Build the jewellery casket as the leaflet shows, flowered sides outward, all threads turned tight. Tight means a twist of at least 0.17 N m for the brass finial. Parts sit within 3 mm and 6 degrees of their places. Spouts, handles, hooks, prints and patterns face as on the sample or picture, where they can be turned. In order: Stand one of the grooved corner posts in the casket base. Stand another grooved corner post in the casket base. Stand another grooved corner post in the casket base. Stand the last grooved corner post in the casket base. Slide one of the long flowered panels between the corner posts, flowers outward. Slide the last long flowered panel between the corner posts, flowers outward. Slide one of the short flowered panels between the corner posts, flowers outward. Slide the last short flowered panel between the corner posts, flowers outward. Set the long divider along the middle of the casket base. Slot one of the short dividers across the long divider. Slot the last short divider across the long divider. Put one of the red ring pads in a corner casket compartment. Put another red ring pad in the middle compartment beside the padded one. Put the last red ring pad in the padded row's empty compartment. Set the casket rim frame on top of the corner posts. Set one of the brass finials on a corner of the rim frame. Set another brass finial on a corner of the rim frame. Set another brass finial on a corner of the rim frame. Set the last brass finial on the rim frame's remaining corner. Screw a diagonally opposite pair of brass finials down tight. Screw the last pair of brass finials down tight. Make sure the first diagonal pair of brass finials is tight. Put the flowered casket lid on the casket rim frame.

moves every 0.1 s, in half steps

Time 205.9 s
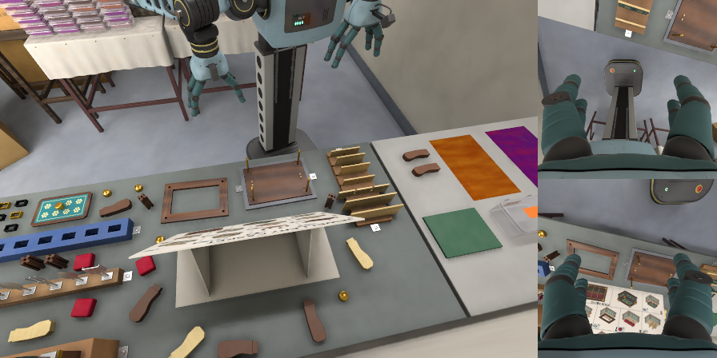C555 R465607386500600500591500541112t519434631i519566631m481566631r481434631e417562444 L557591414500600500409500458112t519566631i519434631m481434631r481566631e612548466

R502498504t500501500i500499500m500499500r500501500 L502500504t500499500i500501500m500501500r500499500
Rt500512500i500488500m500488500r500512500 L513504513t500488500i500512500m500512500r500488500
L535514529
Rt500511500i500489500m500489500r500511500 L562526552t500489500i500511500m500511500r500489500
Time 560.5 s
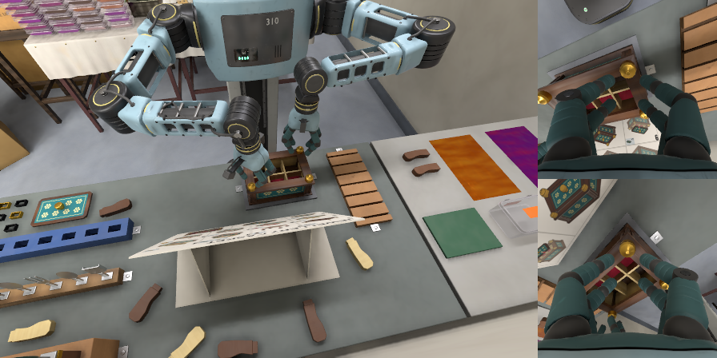C555 R491641349506599509417500556030t519476631i519523632m481523631r481477631e414595365 L524641376498599490599500483030t519523631i519477631m481477631r481523631e597579406

R499500503498500501500
hold
hold
R499508503500490500500 L501512502500490500500
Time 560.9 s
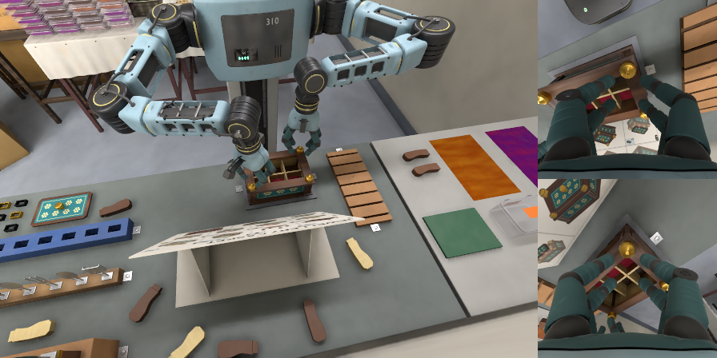C555 R491641349505600508417500556030t519476631i519523632m481523631r481477631e414595365 L524641376498599490599500483030t519523631i519477631m481477631r481523631e597579406

R497516504500480500500 L502526504500484500500
R495524503500476500500 L504536503500484500500
R496524502500480500500 L502532504
R496524502500486500500 L501522502
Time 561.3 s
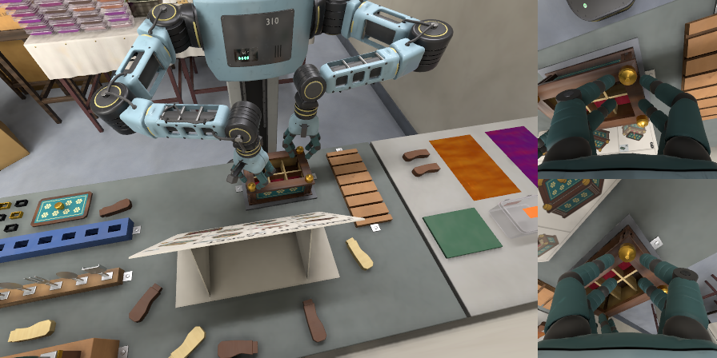C555 R490645350505600509411500546030t519476631i519523632m481523631r481477631e414597365 L524646376499600490600500491030t519523631i519477631m481477631r481523631e597581405

R499522503t500505500i500494500m500495500r500505500 Lt500496500i500505500m500505500r500495500
R499514503
Rt500505500 Lt500496500i500505500m500505500r500495500
Rt500503499i500494498m500495499r500505499 Li500504499m500503499r500497499
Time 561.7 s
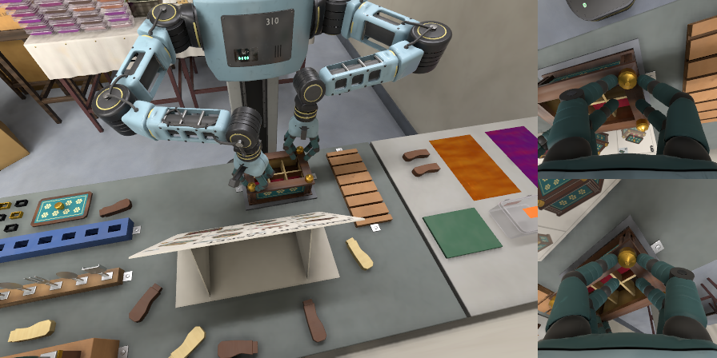C555 R490648350504600509410500543022t519481631i519519632m481519631r481481631e414598366 L524648376499599490600500491023t519520631i519480631m481481631r481519631e597582405

Rt500506498i500490496m500491497r500509497 Lt500496499i500508497m500507498r500493498
Rt500507497i500488495m500490496r500510496 Lt499493497i500512495m500510496r500490496
Rt500508498i500487496m500491497r500509497 Li500511496
R501500502500504500500t500508498 L499498503500502500500t500493498i500512496m500507498r500493498
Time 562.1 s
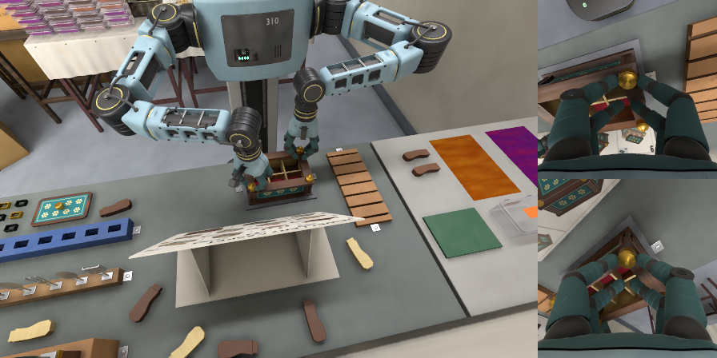C555 R490648350504600509410500543020t519482631i519518631m481510628r481491628e414598366 L524648376499599490600500491020t518518630i519482631m481489628r481511628e597582405

R501500502500514500500 L497498504500512500500m500503499r500497499
R505500497500550500500t500506498i500489496m500501500r500499500 L493498504500550500500
R510500493500590500500t500505499i500492498m500504502r500496502 L487498506500592500500
R512500487500620500500t500503499i500494498m500505502r500495502e498504501 L483500511500620500500e502494504
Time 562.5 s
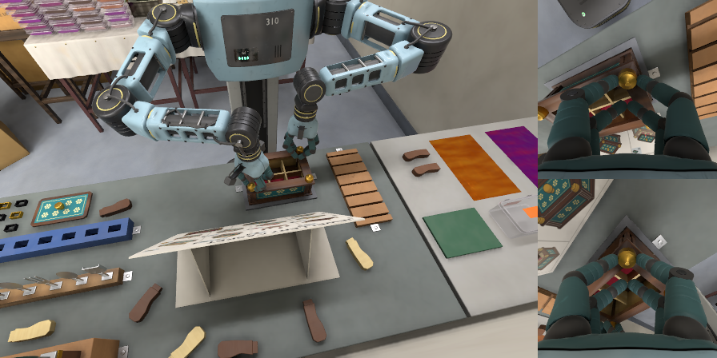C555 R491648349506600508423500564020t518482631i519518631m481509628r481491628e414599366 L523648376497600491595500468020t519518630i519482631m481492627r481508627e597582405

R511500486500632500500t500504499i500492498 L484500513500632500500e500496500
R507500483500636500500t500507498i500488496m500497499r500503499 L486500516500636500500e502496499
R503500483500636500500i500487495e500500500 L489498519500636500500e501496502
R500500482499636498500e499514503 L493500521500636500500e503496501
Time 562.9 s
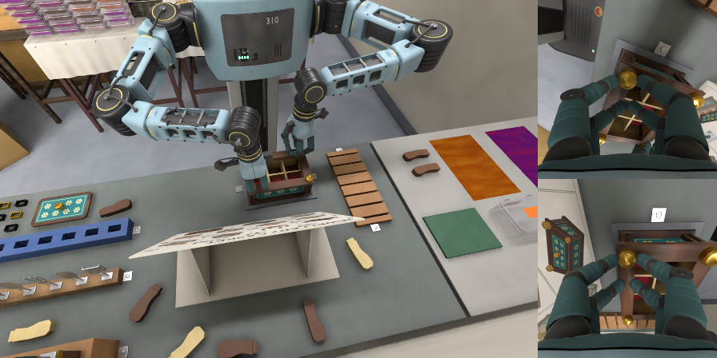C555 R493648346510600501491500600020t518482631i519518631m481509628r481491628e414599366 L521648379491600496544500410020t519518630i519482631m481492627r481508627e597581406

R495500482499636498500 L497498521500636500500
R492498484499636498500 L502498521500636500500
R488498486500636500500 L505498520500636500500
R485500488500638500500 L509500518500636500500
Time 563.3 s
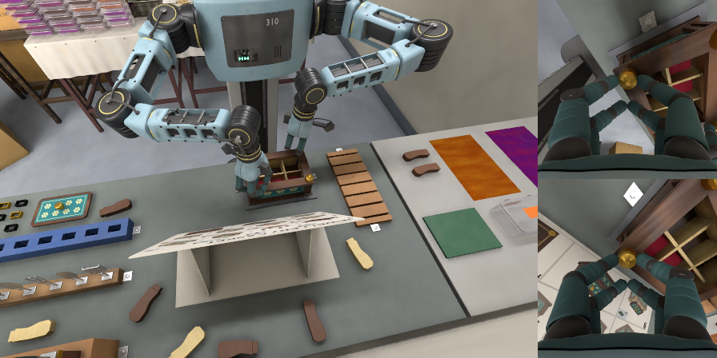C555 R492648343508599493565500576020t518482631i519518631m481508628r481492628e414601366 L521648382491600503466500406020t519518630i519482631m481492627r481508627e597581406

R482500491500638500500 L511500517500638500500e496494496
R481500494500636500500 L514500515500638500500
R480500496500636500500 L517500512500638500500
R479500502500636500500 L519500506500636500500
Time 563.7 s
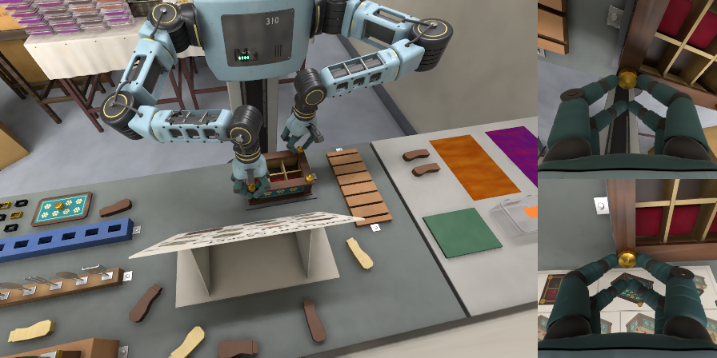C555 R488648341500600490600500505020t518482631i519518631m481508628r481492628e415604367 L523648385496600509408500460020t519518630i519482631m481492627r481508627e596580405

R480500505499636498500 L519498502500636500500
R480500510500636500500e504500498 L520498499500636500500
R482500513500636500500e500478491 L518498495500636500500e496490496
R486500516500636500500e499472489 L516500492499636498500e496488496
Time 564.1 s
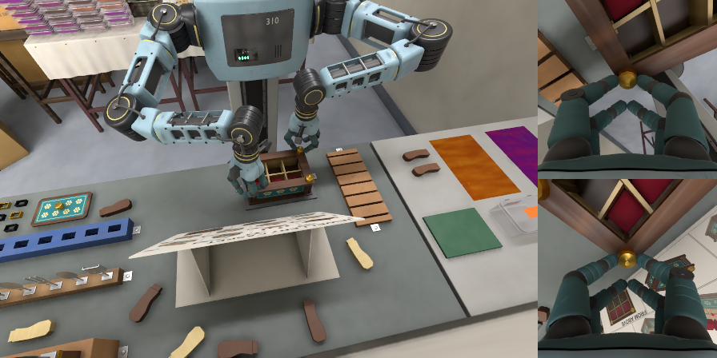C555 R485648342493600493573500431020t518482631i519518631m481508628r481492628e416604367 L527648385504599509408500539020t519518630i519482631m481492627r481508627e596580404

R489500519500636500500e498474492 L514500488497636499500e496488496
R493500521500636500500e500486496 L511500486500636500500
R497500521500638500500e500484496 L507498483500636500500
R502500521500638500500e501494497 L504498482500636500500
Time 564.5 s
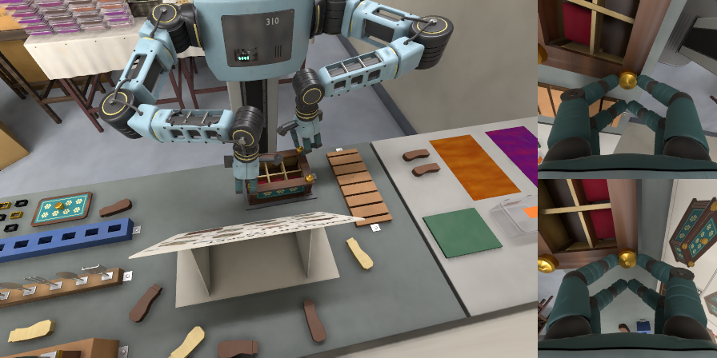C555 R484648346490599500500500400020t518482631i519518631m481508628r481492628e416601366 L529648382509600504464500593020t519518630i519482631m481492627r481508627e595578404

R504500521500636500500 L500498482499638498500
R507500519500636500500 L495500482499638498500
R511500517500636500500 L492500484500636500500
R514500515500636500500 L488500486500636500500
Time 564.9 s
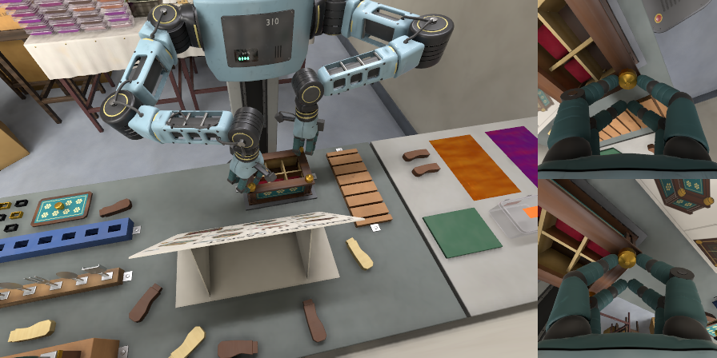C555 R485648349493600507428500431020t518482631i519518631m481508628r481492628e416603366 L529648379509599496543500590020t519518631i519482631m481492627r481508627e595577404

R514500511500630500500 L487498488500628500500e498490501
R511500508500592500500 L489498492499592498500
hold
R502500504500516500500
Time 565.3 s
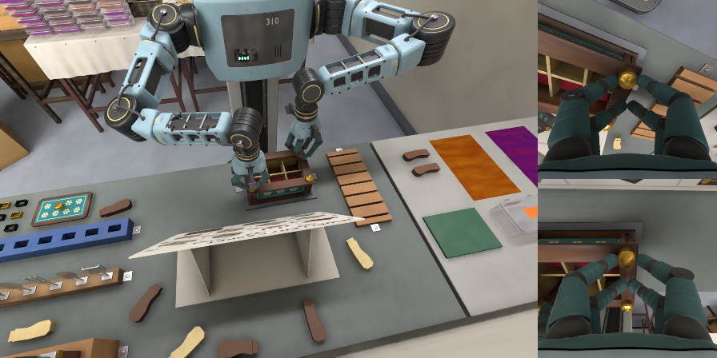C555 R487648350498600510402500483020t518482631i519518631m481508628r481492628e416606367 L527648377505599491586500551020t519518631i519482631m481492627r481508627e595576404

L499500503500504500500
Rt500508497i499488496
Lt500493498i499511497
Rt500504499i500494499 L499498503500498500500t500496499i500505498
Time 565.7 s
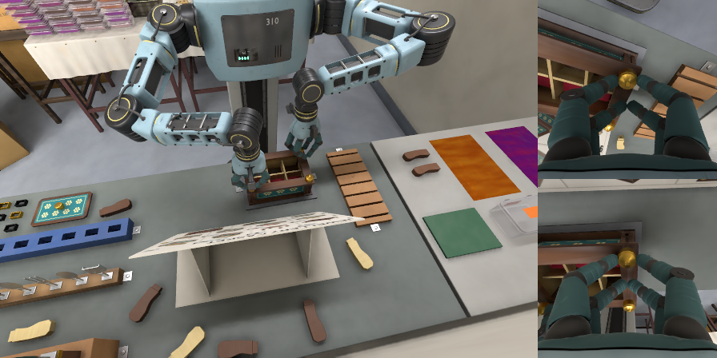C555 R488648350498599510401500484020t518482631i519518631m481508628r481492628e416606367 L527648377505599491587500550020t519518631i519482631m481492627r481508627e595576404

R499498503500496500500t500500501i500499500 L499498503500494500500t500501500i500501500
R496498500500470500500t500497500i500502500m500502500r500498500 L503498505500470500500t500502500i500498500m500498500r500502500
R490498498500426500500t500496500i500504499m500505500r500495500 L507498510500426500500t500504500i500496500m500495501r500505501
R484498495500388500500t500494499i500505499m500510501r500490501e498478492 L512498514500390500500t500504500
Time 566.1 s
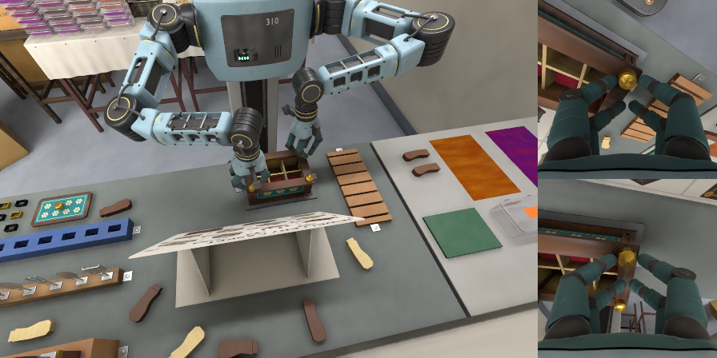C555 R487648350496599509408500460026t518478631i519521631m481511628r481489628e416605367 L528648378507599493571500570026t519522631i519479631m481490628r481510627e595576404

R484498490498368501500t500496500i500505500m500511502r500489502e498474492 L511498517498368501500t500502500m500495501r500505501
R485500488498362501500t500499500i500502500m500510502r500490502e496474493 L508500521498362501500i500498500m500492502r500508502
R487500484500360500500m500507502r500493502 L504500521500360500500m500491502r500509502
R491498482500358500500 L500500522500360500500m500492502r500508502
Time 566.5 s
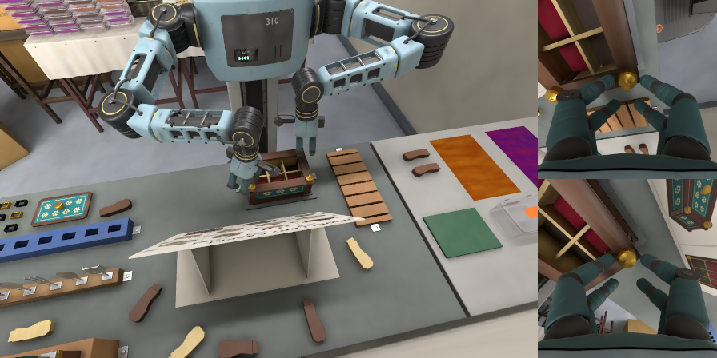C555 R484648347491600503466500406031t518476631i519524631m481521630r481479630e416601366 L529648381510600500498500600030t519523631i519477631m481481629r481518629e595578404

R497498481500358500500m500503501r500497501 L496500522500360500500m500494502r500506502
R502498481500360500500 L492498520500360500500e500502500
R504498482500360500500 L488500520500360500500t500501500
R508498485500360500500 L484500517500360500500
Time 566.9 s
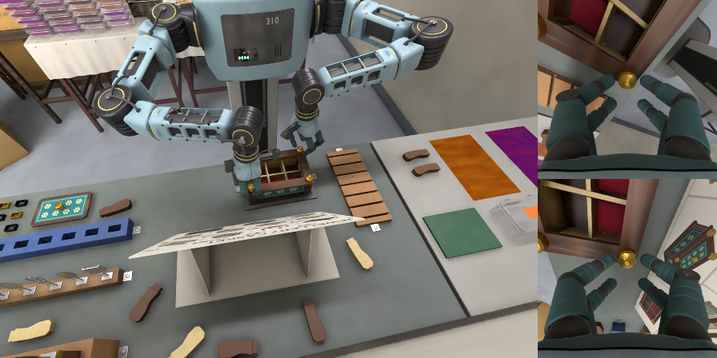C555 R484648343491600495547500412031t518476631i519524631m481523631r481477631e415598365 L528648384507600507425500566030t519523631i519477631m481477631r481523631e595579404

R512498487498360501500e494480496 L482500513500360500500r500501500
R515500490498360501500 L481498507500360500500
R519500493498360501500 L479498504498360501500
R521498496500358500500 L479498499498360501500e504502504
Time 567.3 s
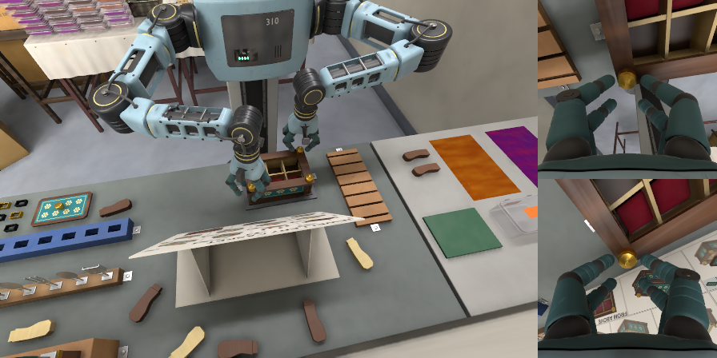C555 R487648341498599490597500475031t518476631i519524631m481523631r481477631e414595365 L524648385499600509401500489031t519524631i519477631m481477631r481523631e596581405

R521498501500358500500 L480500496500360500500e504500503
R519498506500360500500 L482500491501360502500e504500504
R518500509500360500500 L483500488501360502500
R515500512498360501500 L488500486500360500500
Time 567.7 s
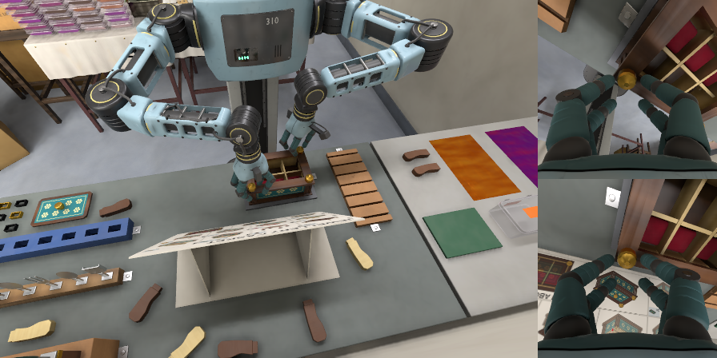C555 R491648342506600492583500555031t518476631i519524631m481523631r481477631e413594365 L521648383492600506441500420031t519524631i519477631m481477631r481523631e597581405

R514498515498360501500 L490498485500360500500
R512498519498358501500 L495498482500360500500
R508498521500358500500e499492498 L498498483500360500500e502500499
R502498521500360500500e501490497 L504500482498360501500e502498499
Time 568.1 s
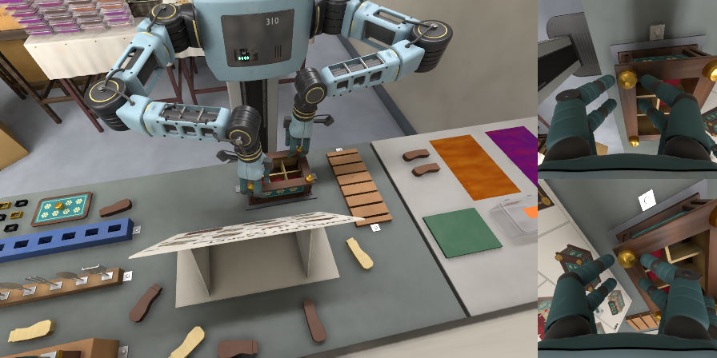C555 R493648345510600498515500599031t518476631i519524631m481523631r481477631e413593365 L520648380490600498519500402031t519524631i519477631m481477631r481523631e597581406

R497498521500360500500e499490498 L507500483498360501500e501498497
R496500520500378500500t500505500i500496500m500495500r500504500 L509500487500376500500t500496500i500505500m500505500r500495500
R496500515500408500500 L507500492500408500500
R498500510500446500500t500505500i500496500r500505500 L504500496500446500500t500496500i500505500r500495500
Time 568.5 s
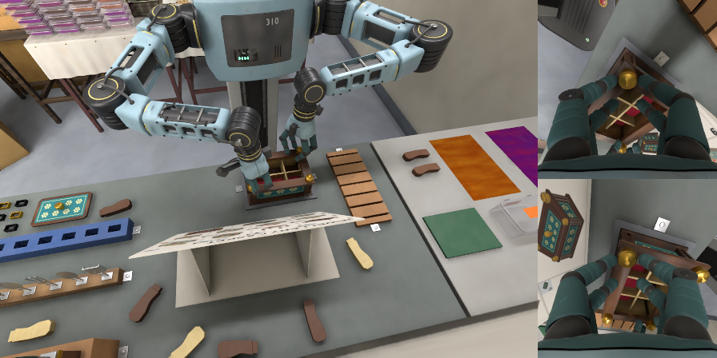C555 R492648348509600505450500587024t518480631i519521631m481520631r481480631e413592365 L522648377494600492576500435024t519521631i519480631m481481631r481520631e597581406

R498500505500478500500t500501500i500498500m500499500r500501500 L502500499500478500500t499500500i500501500r500499500
R499500498500522500500t500503499i500496499m500496499r500504499 L498500505500522500500t500497499i500506498m500506498r500495498
R503500492500574500500t500506498i500491497m500491497r500509497 L492500511500572500500t500494498i500511496m500510496r500490496
R504500485500614500500t500507498i500490497m500490497r500510497 L490498516500614500500t500493498i500512496m500510496
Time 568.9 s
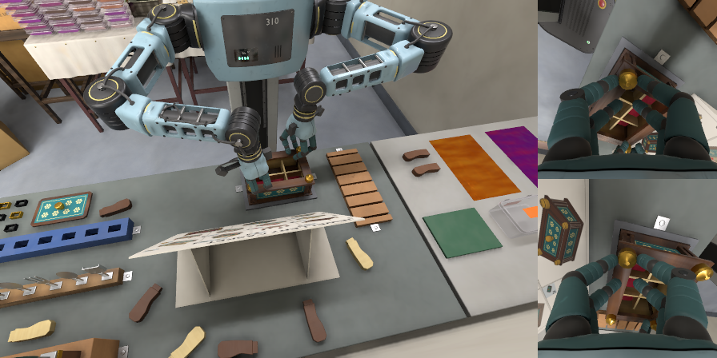C555 R493648347509600503467500594021t518482631i519519630m481514629r481486629e413592365 L521648378493600494563500423021t519519630i519482631m481488629r481513629e597582406

R503498483500636500500t500508498i500489497m500491497r500509497e503506501 L491498518500636500500t500493498m500508497r500492497e500494500
R497498481500642500500 L495498521500642500500m500504499r500496499e498494501
R494500483500644500500e500500500 L497498521500644500500e499494498
R490500485499644498500e502500499 L503500523500644500500i500512496e499498498
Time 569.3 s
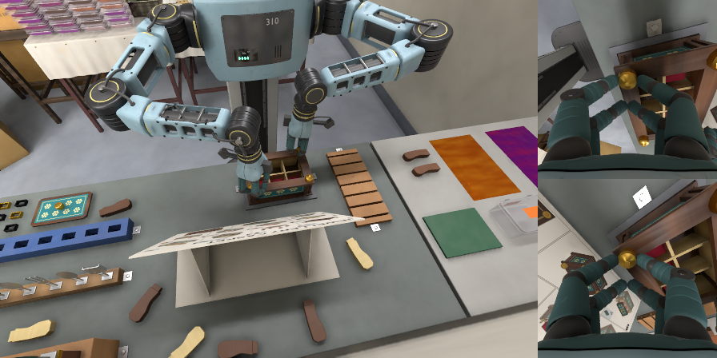C555 R492648343508600495548500588020t518482631i519518630m481508627r481492627e413593365 L520648381490600501485500401020t519518630i519482631m481493627r481508627e597581406

R487500487499644498500 L506500521500644500500e499498498
R484500490500644500500 L510500520500644500500e496498496
R481500494500644500500 L514498515500644500500e493498495
R479500497500644500500 L517498512500644500500e496494496
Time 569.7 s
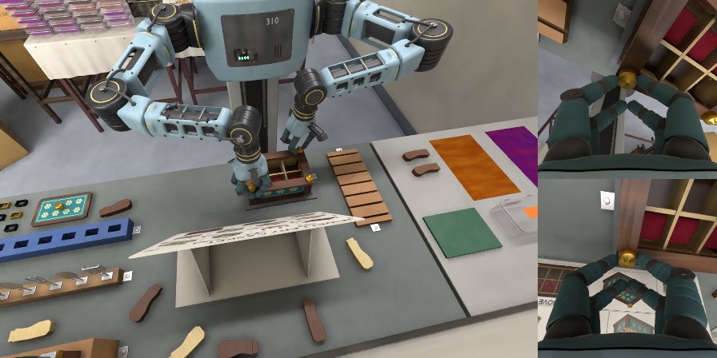C555 R489648341502600490598500522020t518482631i519518631m481508627r481492627e414593365 L522648384495600508416500446020t519518630i519482631m481493627r481508627e596580405

R479500502500644500500 L518500509500644500500
R479500506500644500500 L520500504500644500500
R480500510500644500500 L521500501500644500500
R482500513500644500500 L520498495500644500500
